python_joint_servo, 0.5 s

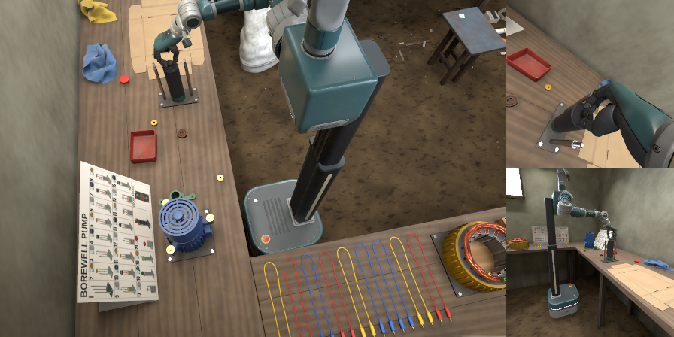R joints -34 59 25 109 54 -50 13, 407 -452 1023, 0 0 -100, 100 -10 0, 18, tips 15 31 125, 24 64 126, 6 64 125, -10 40 65, -22 39 58. Torso joints 896. Base. Camera 344 518 2036, -13 -41 -90, -97 23 3
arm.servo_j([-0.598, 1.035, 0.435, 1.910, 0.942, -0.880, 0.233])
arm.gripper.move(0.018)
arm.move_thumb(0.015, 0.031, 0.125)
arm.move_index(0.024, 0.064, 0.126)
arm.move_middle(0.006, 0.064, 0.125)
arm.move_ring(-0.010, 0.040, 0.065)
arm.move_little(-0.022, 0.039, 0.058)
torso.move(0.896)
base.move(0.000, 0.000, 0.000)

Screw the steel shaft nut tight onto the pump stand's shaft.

arm.servo_j([-0.553, 0.993, 0.413, 1.945, 0.801, -0.955, 0.411])
arm.gripper.move(0.001)
arm.move_thumb(0.019, 0.061, 0.112)
arm.move_index(0.021, 0.047, 0.120)
arm.move_middle(0.005, 0.049, 0.119)
arm.move_ring(-0.010, 0.040, 0.059)
arm.move_little(-0.021, 0.040, 0.054)
